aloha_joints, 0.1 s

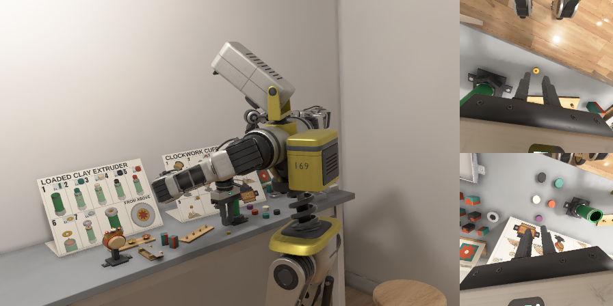R joints 84 81 -77 124 -86 96 35, 340 -331 195, 0 1 -100, -14 99 1, 19. L joints 68 9 -90 107 68 -93 87, 303 -40 58, 0 0 -100, 20 98 0, 25. Torso joints 467. Base. Camera -629 1310 645, 54 -82 -20, -84 -54 -8
[1.188, 0.154, -1.577, 1.874, 1.190, -1.620, 1.513, 0.23, 1.473, 1.412, -1.345, 2.160, -1.508, 1.680, 0.613, 0.17, 0.467, 0.000, 0.000, 0.000]

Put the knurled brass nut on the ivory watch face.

[1.170, 0.152, -1.595, 1.856, 1.167, -1.601, 1.504, 0.23, 1.473, 1.411, -1.345, 2.159, -1.508, 1.680, 0.613, 0.17, 0.467, 0.000, 0.000, 0.000]
